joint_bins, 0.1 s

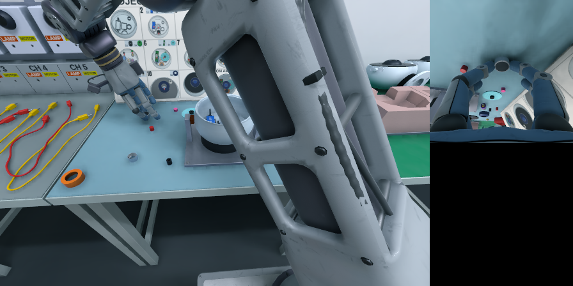R joints -44 33 77 -17 79 30, 786 357 783, 10 -31 -95, 95 30 0, 23, tips 19 -18 147, 18 21 148, -18 46 147, -18 -46 147. Torso joints 95. Base. Head -4 43. Camera 317 184 1071, 73 -5 -68, -7 -100 0

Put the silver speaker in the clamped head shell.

128 127 126 128 131 127 18 128 128 128 128 128 128 128 128 128 128 128 128 128 128 128 128 128 128
